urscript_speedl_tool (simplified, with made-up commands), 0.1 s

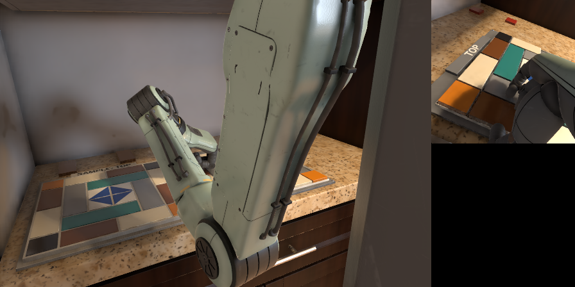R -67 323 736, -11 95 31, 91 -3 42, 31, tips 22 21 131, 21 91 132, 8 53 86, -13 48 78. Base. Camera 341, -1 32 95, 100 3 0

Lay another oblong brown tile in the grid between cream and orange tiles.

speedl(in_tool([0.100, -0.061, -0.024, 0.00, 0.00, 0.00]), a=5)
rq_move(185)
set_thumb([0.000, 0.000, 0.000])
set_index([0.000, 0.000, 0.000])
set_middle([0.000, 0.000, 0.000])
set_ring([0.000, 0.000, 0.000])
set_base([0.000, 0.000, 0.00])
